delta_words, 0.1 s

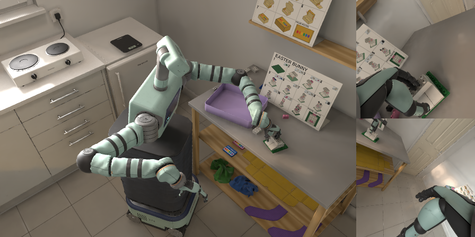R 7 1086 666, 0 100 0, 98 0 -19, 81, tips 13 -10 103, 18 89 104, 3 90 105. L 436 1229 1089, 0 100 0, -92 0 -38, 41, tips 13 -13 104, 18 -66 105, 3 -66 105. Base. Camera 1298, -3 70 72, 100 5 0

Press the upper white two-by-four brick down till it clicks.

R left 1t500500500i500500500m500500500 L left 1 down 17 tipaway 0 open 1t500500500i500500500m500500500 B500500500
